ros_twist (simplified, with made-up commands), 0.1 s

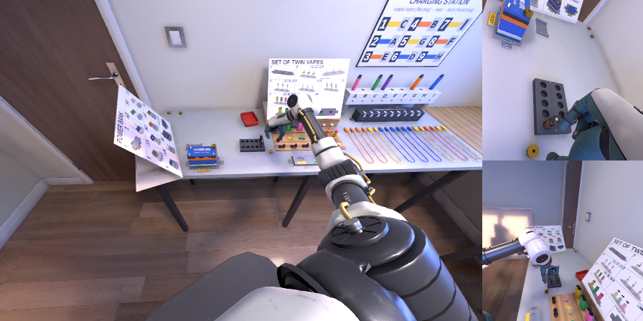R 517 -513 97, 0 0 -100, 87 50 0, 19, tips 15 23 124, 15 70 125, 6 43 74, -10 40 66, -21 39 60. Base. Head -32 47. Camera 76 -49 646, 55 -36 -75, -53 -85 2

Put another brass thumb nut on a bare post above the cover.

twist: {linear: {x: -0.001, y: -0.007, z: -0.149}, angular: {x: 0.00, y: 0.00, z: 0.00}}
gripper: {position: 0.019}
thumb: {thumb_x: 0.000, thumb_y: 0.000, thumb_z: 0.000}
index: {index_x: 0.000, index_y: 0.000, index_z: 0.000}
middle: {middle_x: 0.000, middle_y: 0.000, middle_z: 0.000}
ring: {ring_x: 0.000, ring_y: 0.000, ring_z: 0.000}
little: {little_x: 0.000, little_y: 0.000, little_z: 0.000}
cmd_vel: {linear: {x: 0.000, y: 0.000}, angular: {z: 0.00}}
head: {pan: 0.00, tilt: 0.00}
